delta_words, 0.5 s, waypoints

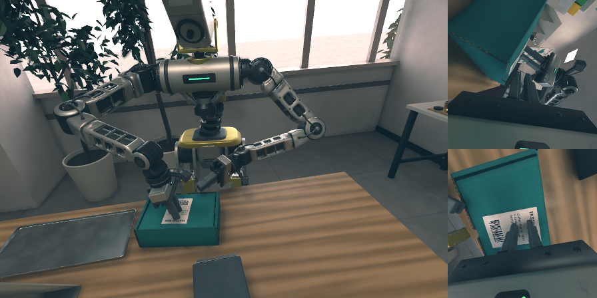R -173 492 516, 21 98 0, -1 0 -100, 20. L -104 476 616, -72 14 -68, 8 -96 -28, 8. Base. Camera 584, -3 48 88, 100 6 0

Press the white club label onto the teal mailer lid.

R up 17 away 23 tipaway 0 close 1 L right 155 up 57 near 37 tipaway 0 open 1 B500500500
